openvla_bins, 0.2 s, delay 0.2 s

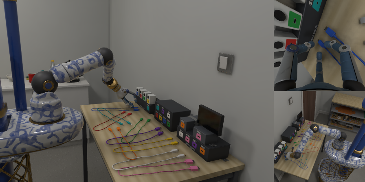R -28 89 1560, 68 67 30, -72 69 7, 32, tips 0 -24 146, 21 12 146, -21 12 146. Base. Camera 547, 4 -96 -27

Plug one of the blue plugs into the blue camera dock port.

129 133 130 128 128 128 57 128 128 128 128 128 128 128 128 128 128 128 128
